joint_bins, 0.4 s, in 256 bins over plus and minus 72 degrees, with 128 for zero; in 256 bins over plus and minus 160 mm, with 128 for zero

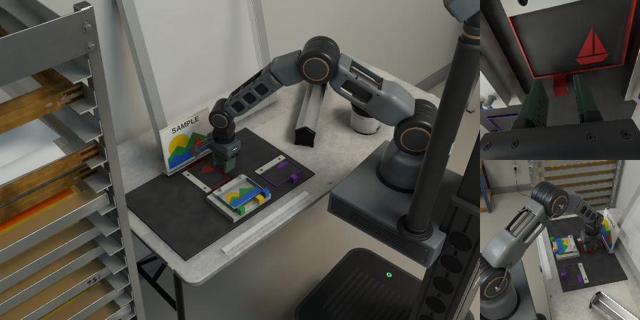R joints -25 54 83 0 43 -59, 540 225 45, 0 0 -100, 100 -10 0, 36. Torso joints 477. Base. Camera -364 1212 1206, 49 -58 -65, -76 -65 1

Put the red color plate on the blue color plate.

128 130 127 128 127 127 0 128 128 128 128
